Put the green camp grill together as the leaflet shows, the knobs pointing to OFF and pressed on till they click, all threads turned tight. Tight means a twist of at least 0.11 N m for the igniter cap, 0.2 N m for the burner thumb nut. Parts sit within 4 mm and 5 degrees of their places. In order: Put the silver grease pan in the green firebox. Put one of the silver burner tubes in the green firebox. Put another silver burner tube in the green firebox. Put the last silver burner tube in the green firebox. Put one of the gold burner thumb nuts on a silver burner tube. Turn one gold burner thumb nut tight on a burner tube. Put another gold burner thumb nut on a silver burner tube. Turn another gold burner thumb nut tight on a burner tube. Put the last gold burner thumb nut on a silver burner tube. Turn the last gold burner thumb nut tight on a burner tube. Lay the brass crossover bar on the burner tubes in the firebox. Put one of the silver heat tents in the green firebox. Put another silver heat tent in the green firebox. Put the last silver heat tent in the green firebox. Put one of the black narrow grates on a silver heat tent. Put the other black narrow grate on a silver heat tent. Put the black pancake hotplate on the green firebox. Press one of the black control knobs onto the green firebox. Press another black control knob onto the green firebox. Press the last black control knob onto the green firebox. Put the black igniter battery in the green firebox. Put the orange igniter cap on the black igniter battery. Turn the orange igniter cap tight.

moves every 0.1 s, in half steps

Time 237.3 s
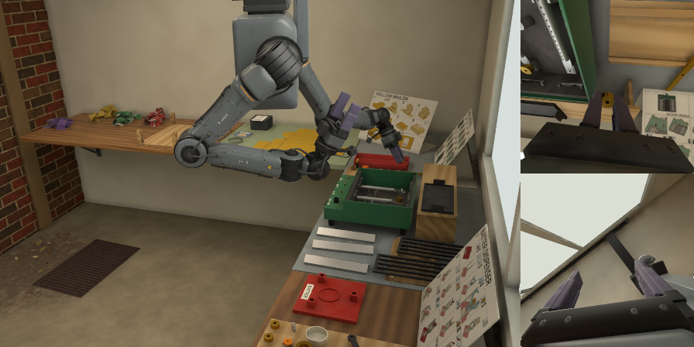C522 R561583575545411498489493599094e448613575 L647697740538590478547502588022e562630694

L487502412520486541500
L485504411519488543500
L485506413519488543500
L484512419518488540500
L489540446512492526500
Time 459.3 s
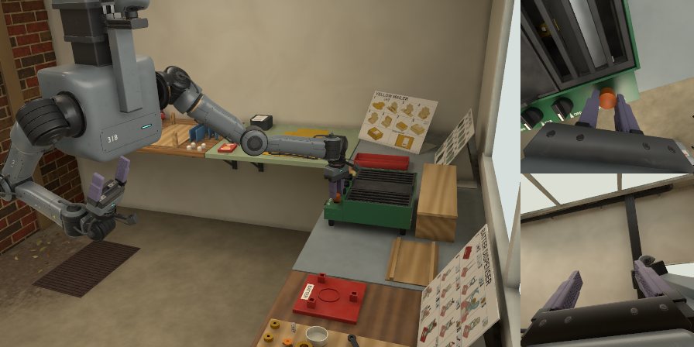C522 R401610536538411476539493592094e303641592 L568708682500600500417500444029e489638659

L500498500500616500500
L500498500500616500500
L498498499499616502500
L498498499499618502500
L498498499500618500500
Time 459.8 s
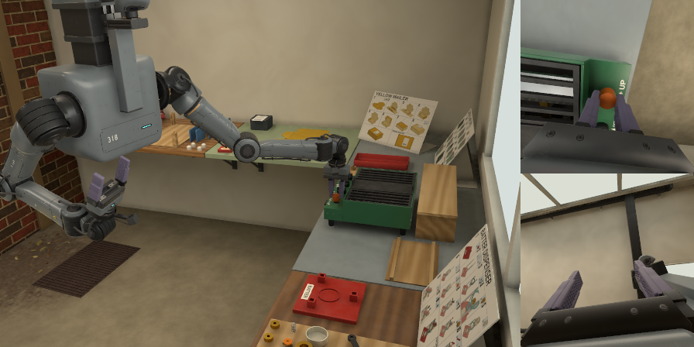C522 R402610536538411476539493592094e303641592 L568708682500600500413500550029e482645663

L498498499500616500500
L498498499499616502500
L498498499500616500500
L498496499500616500500
L498496499499618502500
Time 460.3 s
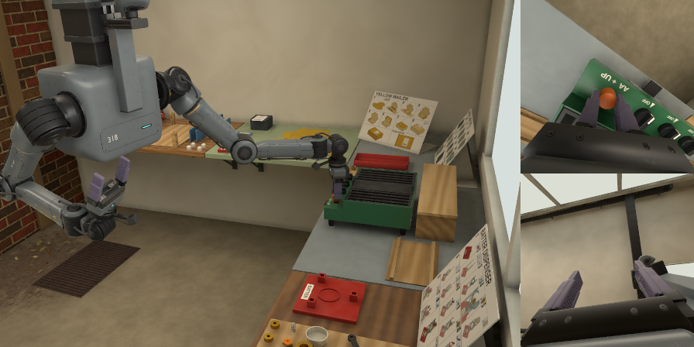C522 R402611536538411476539493592094e303641592 L568708682500600500506500600029e479647666

L497496501499618502500
L497496501500616500500
L497496501500616500500
L497496501499616502500
L499496502500616500500
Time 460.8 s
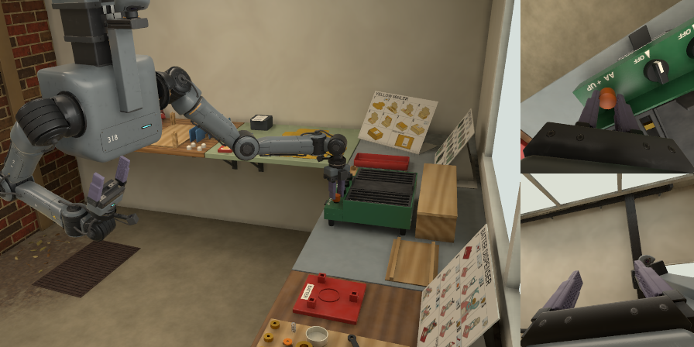C522 R402610536538411476539493592094e303641591 L568708682500600500592500539029e481645671

L499496502500616500500
L499496502500616500500
L499496502500618500500
L499496502500618500500
L499496502500616500500
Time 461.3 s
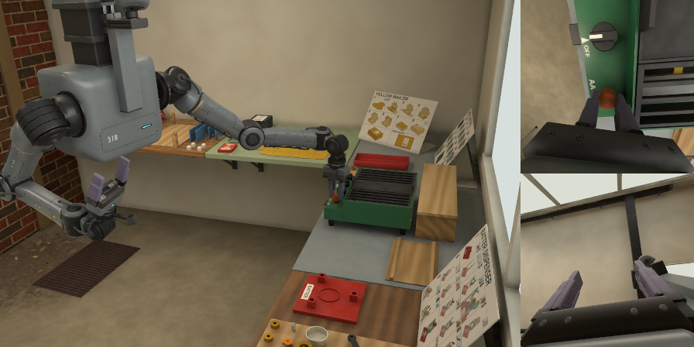C522 R401610536538411476539493592094e303641591 L568708682500600500575500434029e486637678

L500496500500616500500
L500496500500608500510
L500496500500568500508
hold
hold
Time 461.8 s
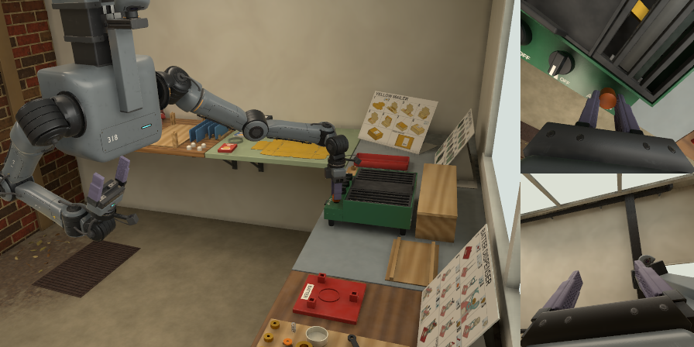C522 R402611536538411476539493592094e303641591 L568708682500600500511500401030e490630681

hold
L500498500
L500500500
hold
hold
L500500500500452500500e493514492
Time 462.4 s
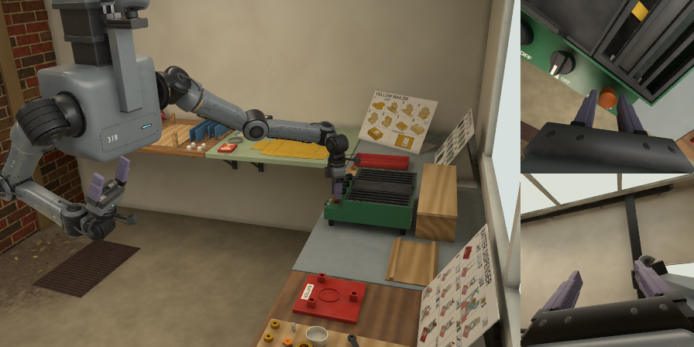C522 R402611536538411476539493592094e303641591 L568707682500600500516500401037e490630681

L500500500500402500500
L498502499500386500500
L500500500500384500500e480536477
L500500500502384501500
L498502499502386501500
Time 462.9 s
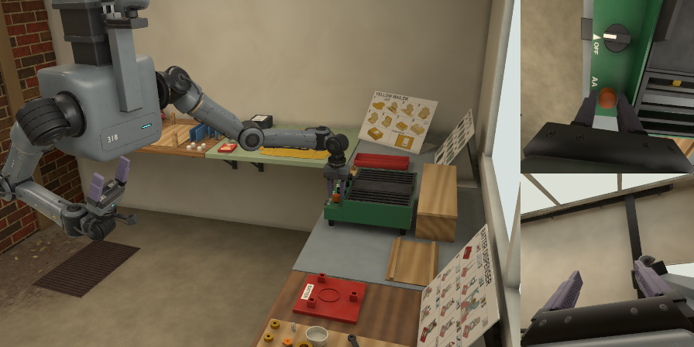C522 R401611536538411476539493592094e303641591 L568707682500600500591500459037e485638676

L500500500500386500500
L500500500500384500500
L500500500502384501500
L500500500502386501500
L500500500502386501500
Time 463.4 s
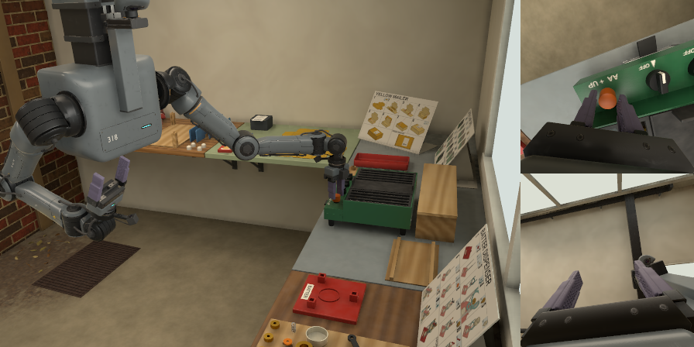C522 R401610536538411476539493592094e303641591 L568707682499600499569501572037e480645670

L500500500502386501500
L502500501502386501500
L502500501500386500500
L501498498501386498500
L500500500502384501500
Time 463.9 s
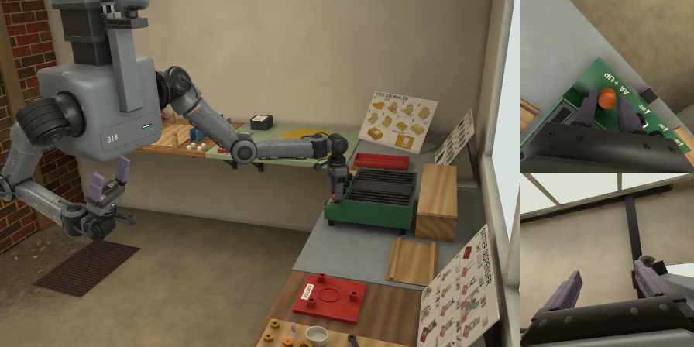C522 R401611536538411476539493592094e303641591 L568707682500600499466501594037e479647666

L500500500502384501500
L502498501502386501500
L500500500502386501500
L499500502502384501500
L500500500500386500500
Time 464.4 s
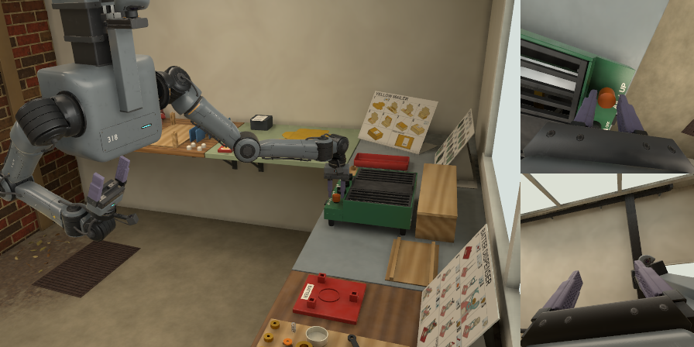C522 R401611536538411476539493592094e303641591 L568707682499600500401500511037e482644662

L500500500500386500500
L500500500502386501500
L502500501502386501500
L500500500502384501500
L500498500502394501485
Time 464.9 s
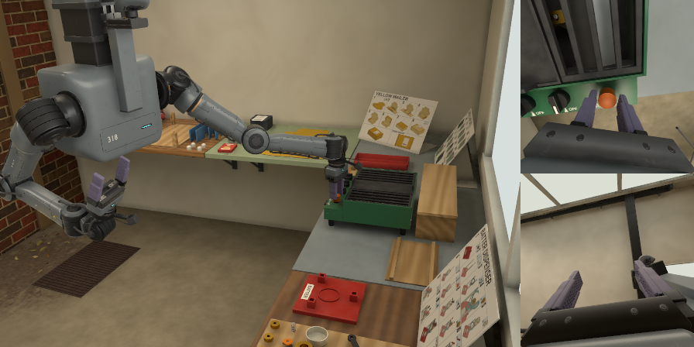C522 R402611536538411476539493592094e303641591 L568708682500600500446500416037e490636658

L500498500500436500500
L500500500500478500500
hold
hold
L497502501500502500492
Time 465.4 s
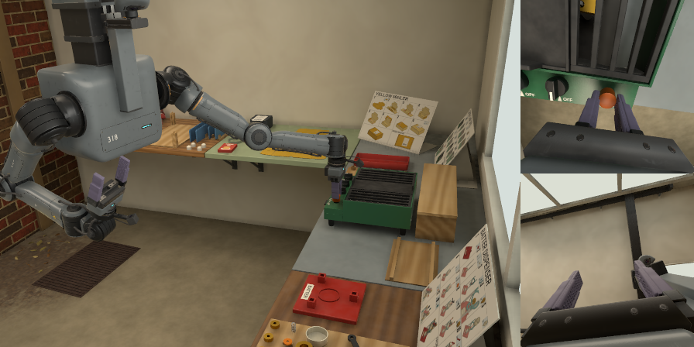C522 R402611536538411476539493592094e303641591 L568707682500600499463500407029e493633657

hold
hold
L497502501500550500500
L499502502500600500500
L499502502500616500500
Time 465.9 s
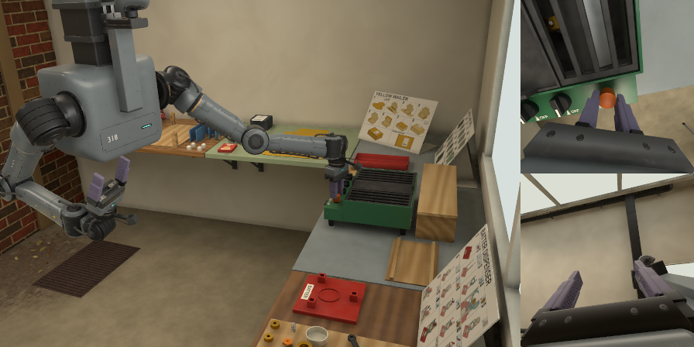C522 R401610536538411476539493592094e303641591 L568707682500600499424500435029e490636658

L499502502502610501500
L497500501502584501500
L499500502500556500500
L499500502500542500500
L500500500500492500500
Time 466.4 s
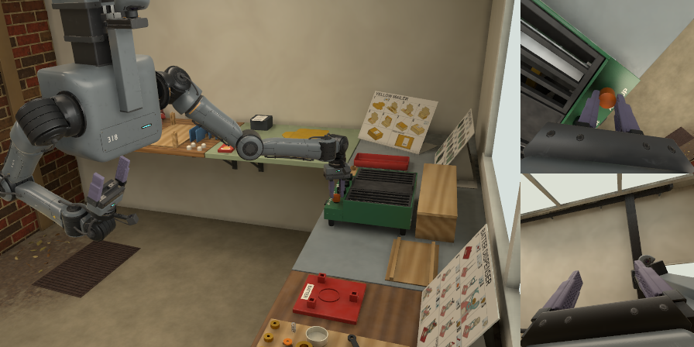C522 R402610536538411476539493592094e303641591 L568707682500600499401500488029e485642661

hold
hold
hold
hold
L500500500500542500500
L500500500500580500500
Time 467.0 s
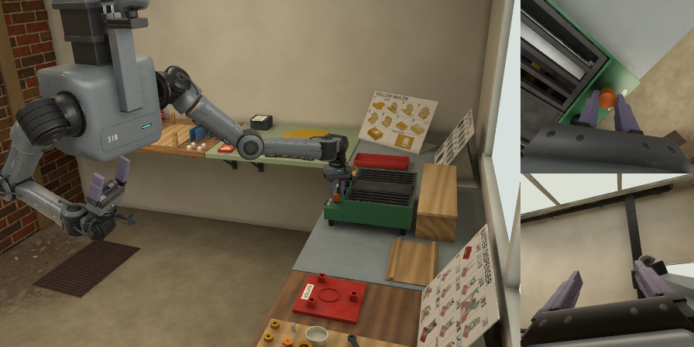C522 R402610536538411476539493592094e303641591 L568707682500600499400500492029e485642661

L500500500500582500500
L500500500500572500500
L500500500501558498500
L500500500500544500500
L500500500500524500500
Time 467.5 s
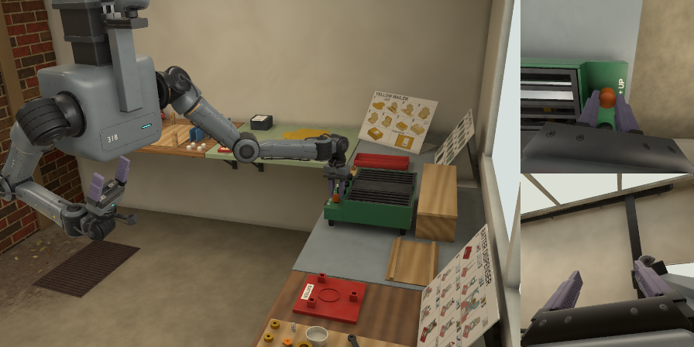C522 R401610536538411476539493592094e303641591 L568707682499600499414500552029e482645663

hold
L500500500500502500500
hold
L500500500500506500500
L500500500500538500500
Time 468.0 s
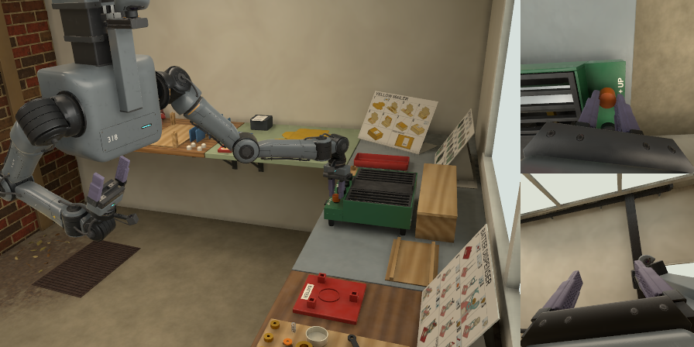C522 R401610536538411476539493592094e303641591 L568707682500600500417500556029e481645663

L500500500500572500500
L500500500501588498500
L500500500498590499500
L500500500498590499500
L500500500500590500500
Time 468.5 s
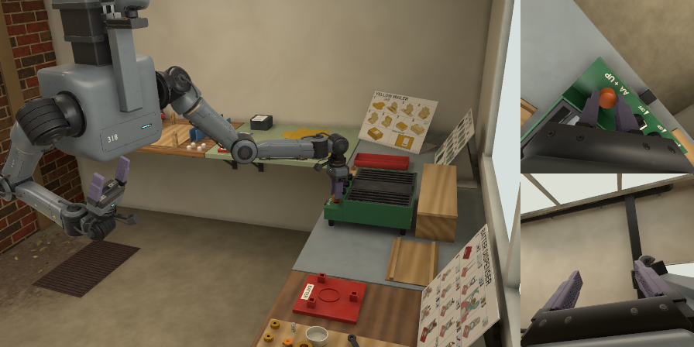C522 R402611536538411476539493592094e303641591 L568707682500600500482500598029e479647666

L500500500500590500500
L500500500498590499500
L500500500498590499500
L500498500498590499500
L500498500498590499500
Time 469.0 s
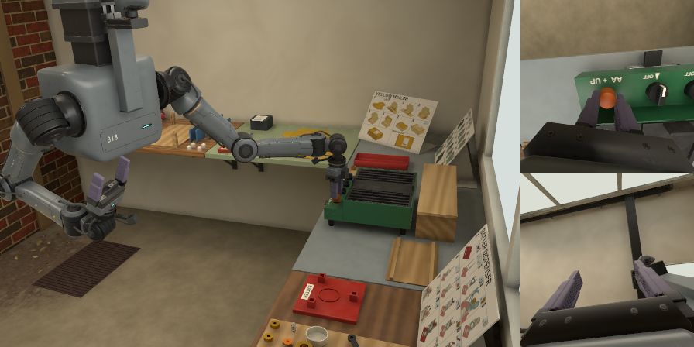C522 R401611536538411476539493592094e303641591 L568707682500600500564500576029e479646669

L500498500500590500500
L500498500500590500500
L501498498500590500500
L501498498500590500500
L500498500500588500500
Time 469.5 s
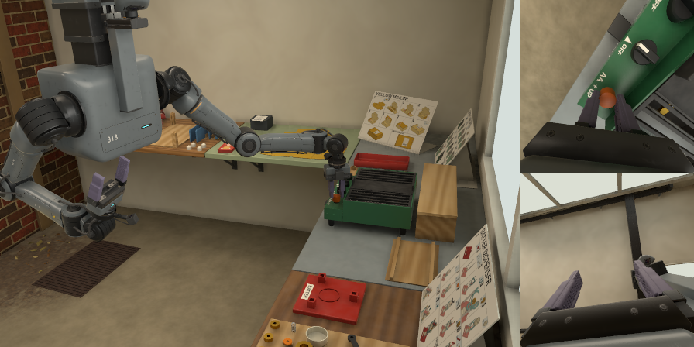C522 R401610536538411476539493592094e303641591 L568708682500600500600500502030e482642673

L500500500500474500500
hold
hold
hold
hold
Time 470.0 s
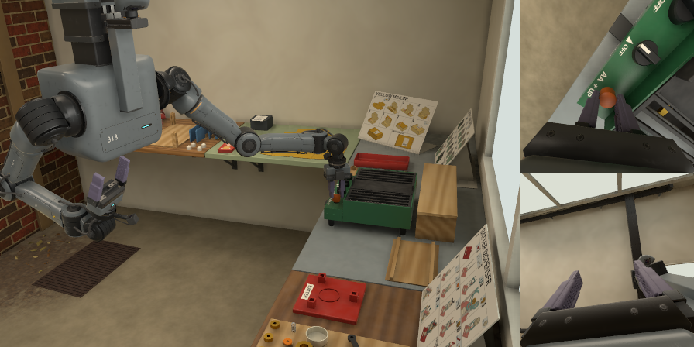C522 R401611536538411476539493592094e303641591 L568707682500600500599500513030e482643672

L500500500500540500500
L500500500498578499500
L500500500498582499500
L500500500500572500500
L500500500500558500500
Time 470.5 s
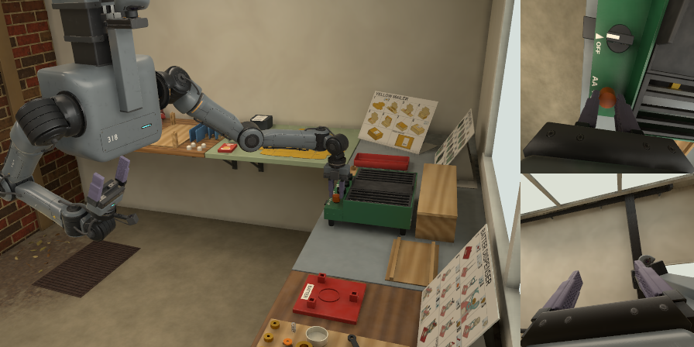C522 R401611536538411476539493592094e303641591 L568708682500600500591500459030e485638676

L500500500500548500500
L500500500500530500500
hold
hold
L501500498500502500510
L501500498500502500507
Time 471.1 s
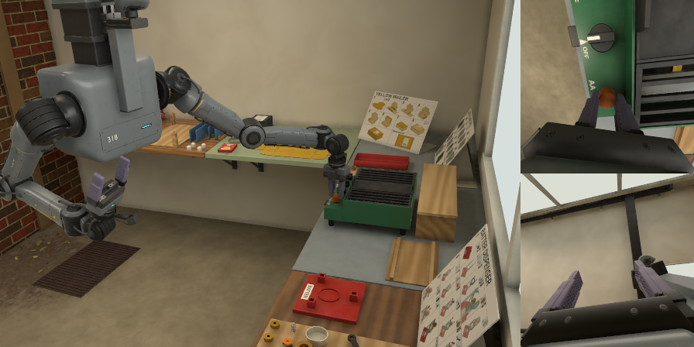C522 R401611536538411476539493592094e303641591 L568708682500600500580500440030e486636678

hold
hold
hold
hold
L499500502
hold
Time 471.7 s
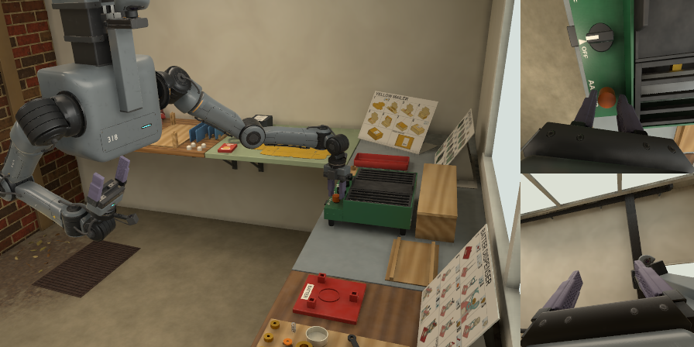C522 R401610536538411476539493592094e303641591 L568708682500600500580500439037e486636678

hold
hold
L500478500
L498458499500498500533e499506488
L492448503500486500500e495516478
L481448507500470500500
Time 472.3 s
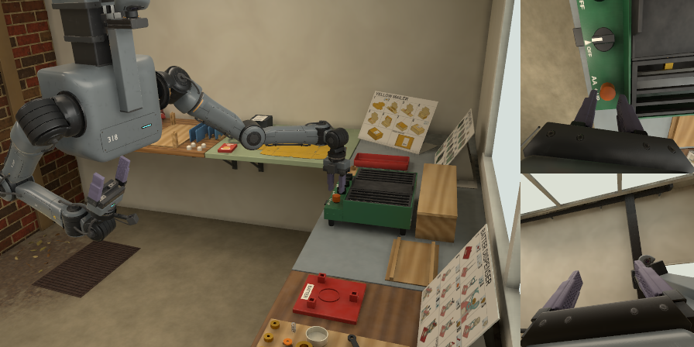C522 R402611536538411476539493592094e303641591 L567700682500600500582500443037e486638675

L473462509500452500500
L467476513500436500500
L460486514499428502500
L460488514499428502500
L463486513499432502500
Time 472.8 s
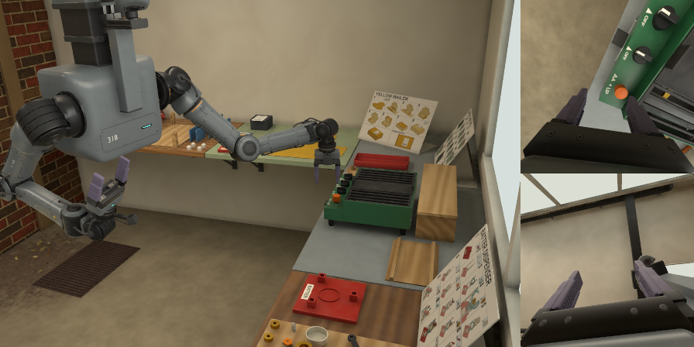C522 R401610536538411476539493592094e303641592 L559693685501600499600499492070e480647663

L465486512502438501500
L473492509502454501500
L484496506500470500500
L493496505500482500500
L496498503499492502500
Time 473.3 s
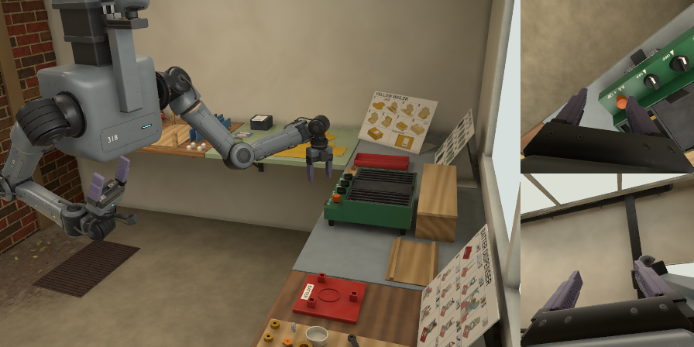C522 R401610536538411476539493592094e303641592 L552690688501600499593499537070e475652658

hold
L500500500500500500500
hold
hold
L501500498
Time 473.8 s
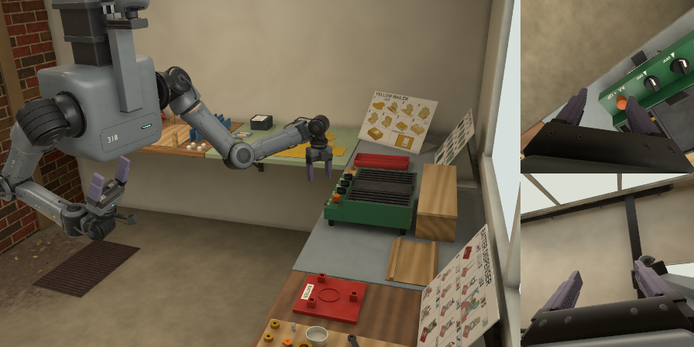C522 R401610536538411476539493592094e303641592 L551690688500600499592500539070e475652658

hold
hold
hold
hold
hold
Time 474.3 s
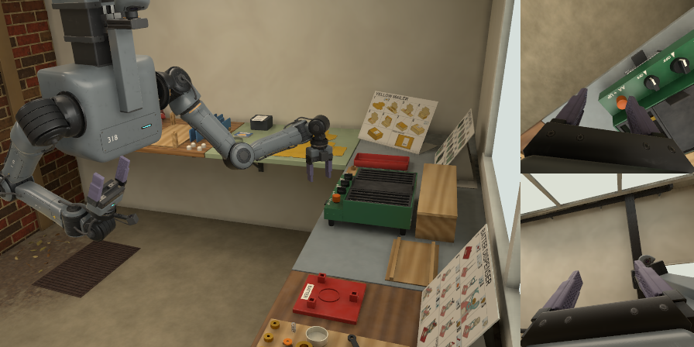C522 R401610536538411476539493592094e303641592 L551690688500600499592500538070e475652658

done
